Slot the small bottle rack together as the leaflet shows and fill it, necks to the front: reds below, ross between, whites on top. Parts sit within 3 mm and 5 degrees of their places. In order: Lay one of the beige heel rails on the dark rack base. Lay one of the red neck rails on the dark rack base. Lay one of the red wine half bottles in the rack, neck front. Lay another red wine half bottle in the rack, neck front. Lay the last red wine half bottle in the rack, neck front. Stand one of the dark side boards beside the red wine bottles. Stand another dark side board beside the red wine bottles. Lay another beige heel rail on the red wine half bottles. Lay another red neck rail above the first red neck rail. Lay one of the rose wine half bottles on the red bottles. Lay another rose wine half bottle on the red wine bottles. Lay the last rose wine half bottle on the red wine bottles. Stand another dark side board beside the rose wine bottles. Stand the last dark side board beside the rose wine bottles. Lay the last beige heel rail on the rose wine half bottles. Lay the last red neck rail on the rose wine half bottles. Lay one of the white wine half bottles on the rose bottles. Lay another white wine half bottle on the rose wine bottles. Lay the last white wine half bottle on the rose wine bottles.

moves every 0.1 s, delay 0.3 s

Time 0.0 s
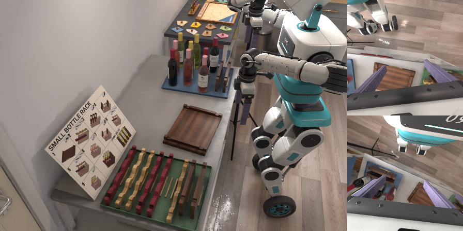C542 R591680578500600500497500400128e582647645 L567706487500600500498500400128e622628437

hold
B497500505
B488500517
B476499534
L503499499 B465498548
R503499499 L503499499 B457498559
B453498565
R500500499 L501500499 B453497566
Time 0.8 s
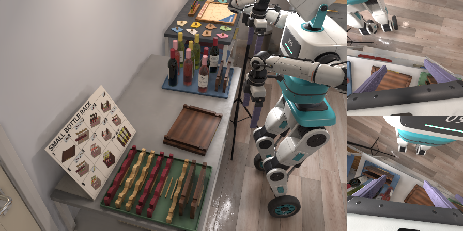C542 R594681575500600500502500400128e583647641 L576706482501600500503500400128e634628435

B457497561
B463498553
L498500501 B471499541
B482499526
R499500501
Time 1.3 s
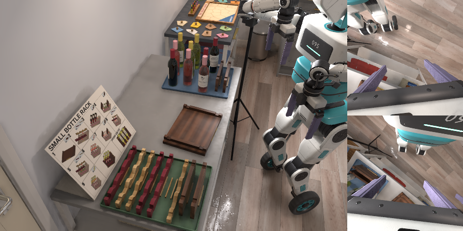C542 R618680560500600500526500403128e590647621 L622706465500600500526500404128e690628433

L497501501
R497501501
hold
hold
hold
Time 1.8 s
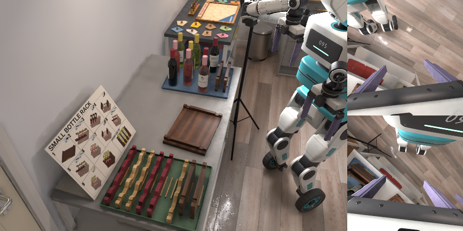C542 R626680556500600500534500406128e594647615 L638706462500600500534500406128e708628436

hold
hold
L500500499
L500499496
L501498492500500501500
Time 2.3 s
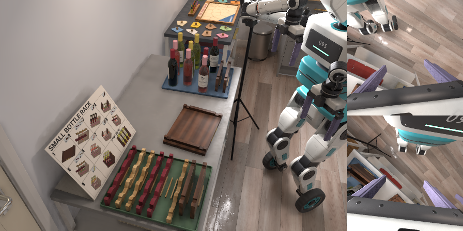C542 R626680556500600500534500406128e594647615 L638706462500600500534500406128e708628436

L502497488500500502500e510502499
L503497484499500502500e512500500
L503496481499500502500e513501500
L504496479500500502500e515503499
L506496476500501503500e518505499
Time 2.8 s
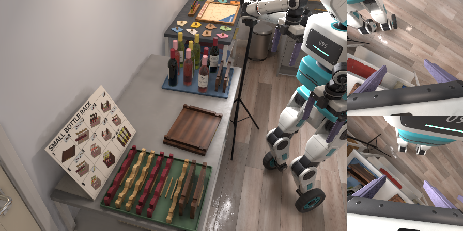C542 R626680556500600500534500406128e594647615 L639705458498600500534501406128e710629436

L507496474500501503500e520507499
L508497473500501503500e519509499
L509499472500502503500e520511498
L510501472500503504500e520514498
L511503474501504504500e520517498
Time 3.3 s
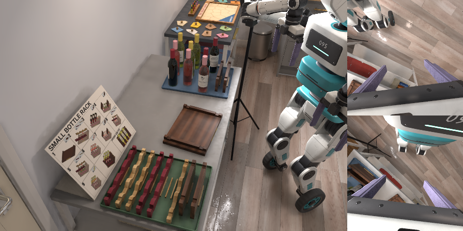C542 R626681556500600500534500406128e594647615 L642703445493600500533503406128e720632435

L511506476502505503500e518519498
L510509478502506503500e515522497
L508512481502507504500e513523497
L506515485503509504500e510524497
L503517488503511504500e506525497
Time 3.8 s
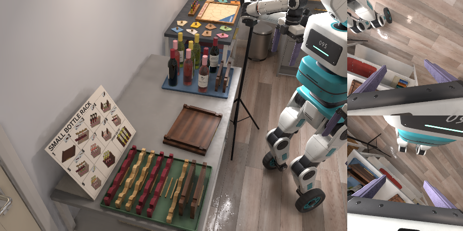C542 R626680556500600500534500406128e594647615 L647704432486599504527507404128e731641433

L499519492502512504500e501528496
L495521496502514504500e497529495
L491521500502516504500e492528495
L488521504502517504500e488526495
Re500500500 L484520506501519504500e484524495
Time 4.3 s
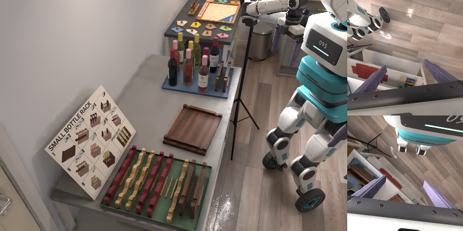C542 R626680556500600500534500406128e594647615 L648714424479597514504515401128e736655431

L480517509499521504500e480521495
L476514510498522504500e475517495
L476513511498522503500e474513496
L476509511496523503500e474509497
L476506511495523503500e471503497
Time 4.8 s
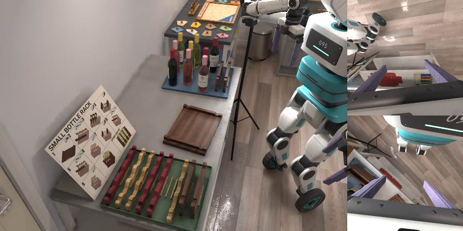C542 R626680556500600500534500406128e594647615 L640725427479595524467516407128e728669429

L476503510494522503500e472500498
L477501508493521502500e472497499
L478499506492521501500e472494500
L479495504492520501500e475492501
L481493502492519501500e476487501
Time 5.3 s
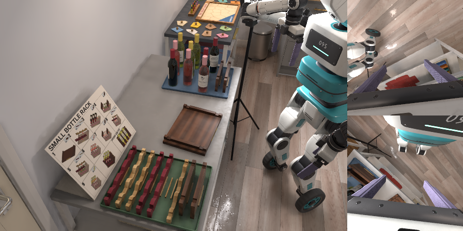C542 R626680556500600500534500406128e594647615 L627728433485596524430507429128e712673427

L483492500491518500500e479486502
L485490498491516500500e481486502
L487490497492514500500e483486502
L489490496492513500500e485487504
L490490495492511499500e488488503
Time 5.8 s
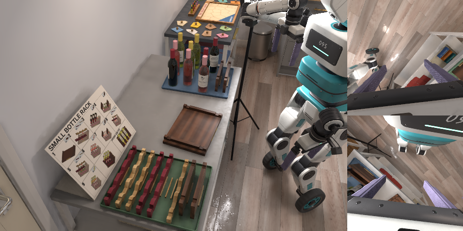C542 R626680556500600500534500406128e594647615 L616725434491599513409497460128e698668428

L492490495493509499500e489488504
L493491496494508499500e493489503
L495492496495506500500e494492502
L496493497496504500500e495491502
L498497498498503499500
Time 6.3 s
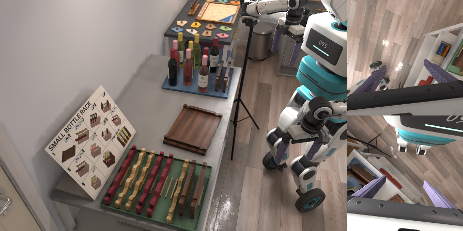C542 R626681556500600500534500406128e594647615 L611720432494600501402494481128e690661430

L499498499
hold
hold
hold
hold
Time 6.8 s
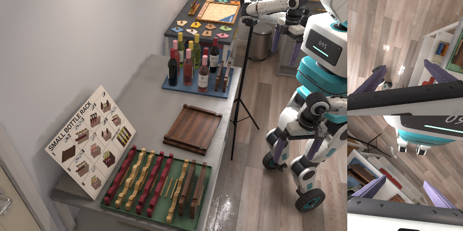C542 R626680556500600500534500406128e594647615 L609717431495600496401495488128e687658431

B502500502
B507500509
B514500520
B521501532
L500501498500500500500 B528501542
B534501551
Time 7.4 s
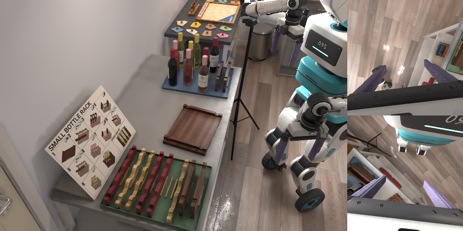C542 R625680555500600500536500407128e592647613 L610717429495600496401494486128e688658430

R500500499 B539502559
L500501500 B544503566
B547503571
B550503575
B551504577
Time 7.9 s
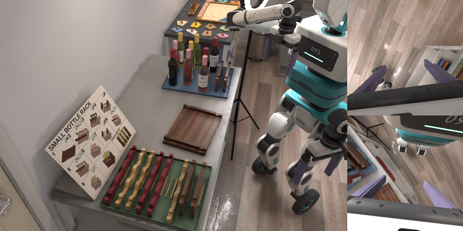C542 R613680536500600500551500414128e571647587 L619717409495600495405494470128e697658423

R500500499 L501500500 B551504577
B549504575
B547503571
B544503566
B540502560
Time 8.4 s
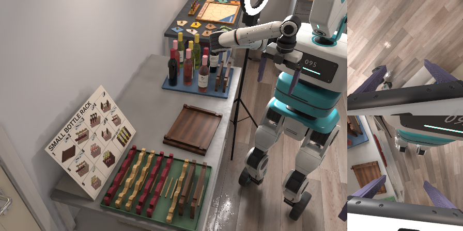C542 R601680494500600500575500434128e546647536 L647717376497600494419494441128e713658414

L500500500 B534502553
B528501544
L499499501 B522501533
B515500522
R499500501 B508500511
